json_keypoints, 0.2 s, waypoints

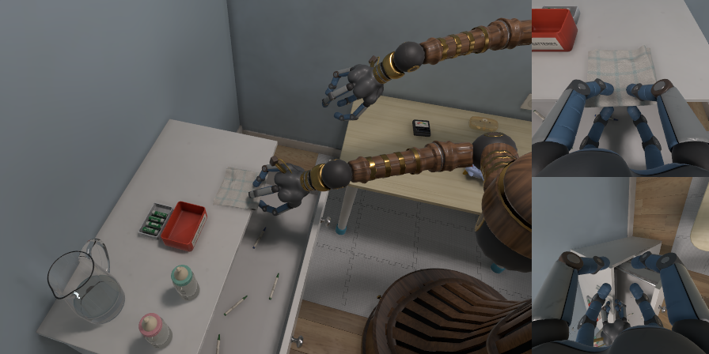R 750 114 324, 46 47 -76, -88 11 -46, 60, tips 0 -40 179, 40 0 179, 0 40 179, -40 0 179. L 626 463 203, 56 56 -62, 81 -19 56, 41, tips 0 29 179, 30 0 179, 0 -32 179, -33 0 179. Camera -5 758 1209, 54 -27 -80, -48 -88 -2
{"right": {"points": [694.6, 57.9, 414.8, 784.9, 109.2, 342.5, 714.4, 118.3, 305.4], "thumb": [0.0, -39.6, 178.9], "index": [40.1, 0.1, 178.9], "middle": [0.4, 40.2, 179.0], "ring": [-39.6, -0.2, 178.7]}, "left": {"points": [559.2, 396.5, 276.5, 650.7, 457.6, 219.6, 601.1, 469.3, 185.4], "thumb": [0.0, 28.6, 178.8], "index": [30.0, -0.2, 178.8], "middle": [0.0, -32.4, 178.7], "ring": [-33.1, 0.0, 178.7]}}

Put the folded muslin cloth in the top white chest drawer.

{"right": {"points": [693.9, 58.0, 414.6, 784.9, 109.4, 343.1, 713.6, 118.5, 305.1], "thumb": [0.0, -39.7, 178.9], "index": [39.9, 0.2, 178.9], "middle": [0.4, 40.1, 179.1], "ring": [-39.5, -0.2, 179.4]}, "left": {"points": [558.5, 395.5, 277.8, 646.6, 457.4, 218.5, 603.9, 467.4, 189.1], "thumb": [0.0, 23.6, 178.8], "index": [25.0, -0.2, 178.8], "middle": [0.0, -27.4, 178.7], "ring": [-28.1, 0.0, 178.7]}}
